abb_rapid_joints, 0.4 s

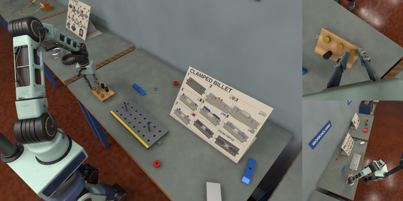R joints -40 42 -11 96 10 42 -7, 476 278 49, 1 0 -100, -52 85 -1, 38. Torso joints 406. Base. Camera -47 -609 869, 54 43 -73, 56 -82 -7
MoveAbsJ [-40.2,42.3,-10.9,96.4,10.4,42.0,-7.2], vmax, fine, tool0;
g_MoveTo 37.9;
Set_torso [406.5];
Set_base [0.0,0.0,0.0];

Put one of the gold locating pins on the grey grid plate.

MoveAbsJ [-39.6,42.4,-10.5,96.6,10.8,41.3,-7.8], vmax, fine, tool0;
g_MoveTo 0.0;
